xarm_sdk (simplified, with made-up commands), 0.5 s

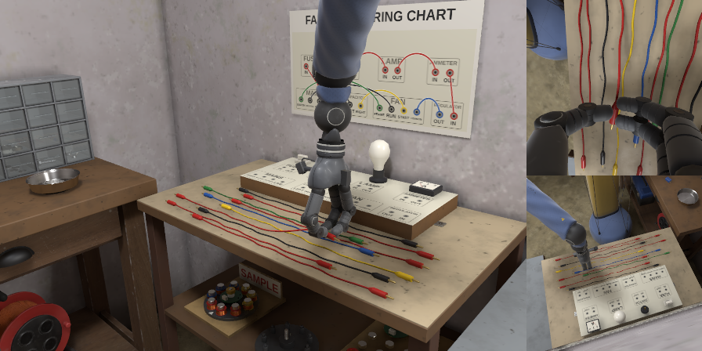R 710 -452 42, -12 -1 -99, 98 -13 -12, 3, tips 0 -13 158, 15 12 159, -15 13 160. Base. Camera -95 -907 496, 75 58 -32, 60 -80 -4
arm.set_servo_cartesian([710.1, -451.5, 41.9, -173.1, 1.6, 82.7])
arm.set_gripper_position(18)
arm.move_thumb(0.0, -13.3, 158.5)
arm.move_index(15.2, 12.5, 159.5)
arm.move_middle(-15.2, 12.5, 160.5)
base.move(0.0, 0.0, 0.0)

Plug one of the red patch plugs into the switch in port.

arm.set_servo_cartesian([775.8, -417.8, 86.8, -161.0, -29.3, 78.3])
arm.set_gripper_position(0)
arm.move_thumb(0.0, -3.2, 152.6)
arm.move_index(15.2, 4.4, 155.6)
arm.move_middle(-15.2, 2.6, 155.5)
